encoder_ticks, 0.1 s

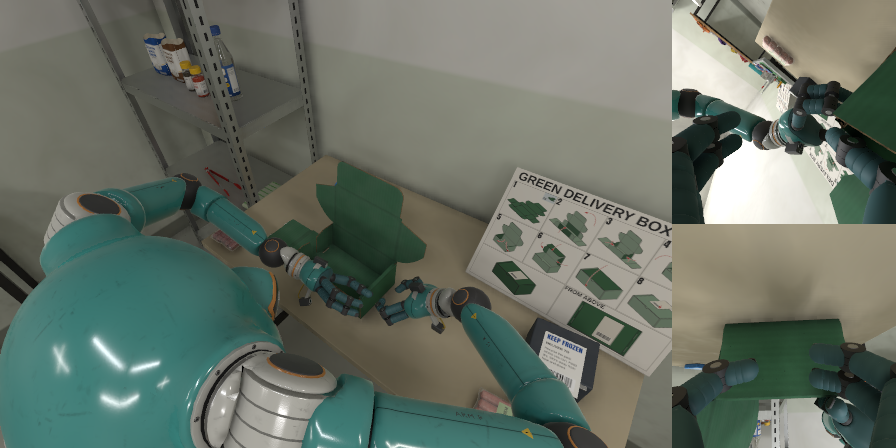R joints 51 70 -62 105 -58 38 19, 419 -139 835, 6 78 -62, -100 7 0, 40, tips 0 -29 130, 12 28 130, -12 28 130. L joints 61 45 -82 118 -45 -8 45, 336 -114 903, 15 -97 -17, 79 23 -57, 76, tips 0 47 145, 12 -46 146, -12 -46 147. Torso joints 469. Base. Camera -14 -390 1573, 53 49 -70, 63 -78 -7
2631,2845,1342,3244,1386,2484,2268,40,0,-29,130,12,28,130,-12,28,130,2737,2562,1114,3392,1533,1955,2563,76,0,47,145,12,-46,146,-12,-46,147,469,0,0,2048

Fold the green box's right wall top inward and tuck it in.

2629,2845,1345,3244,1389,2483,2265,40,0,-29,130,12,28,130,-12,28,130,2726,2557,1120,3386,1531,1965,2567,79,0,50,145,12,-46,146,-12,-46,147,469,0,0,2048
